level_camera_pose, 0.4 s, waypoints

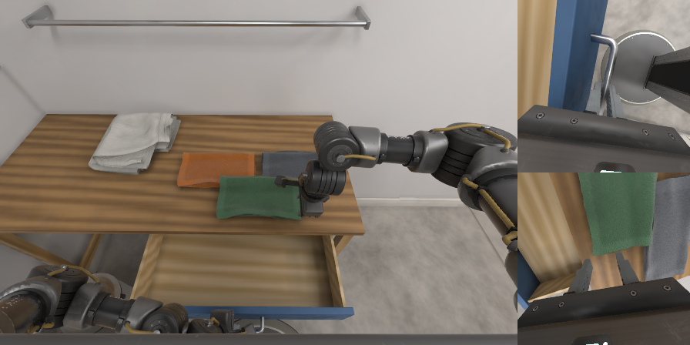R 126 610 353, -7 97 24, 0 -24 97, 44. L -66 786 54, 26 95 18, -1 19 -98, 12. Base. Head 0 52. Camera 1521, 0 79 61, 100 0 0
R532652338493597524500476597044 L484696263526595518499519402012 B500500500 E500500

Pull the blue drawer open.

L484697259526595515497516401000
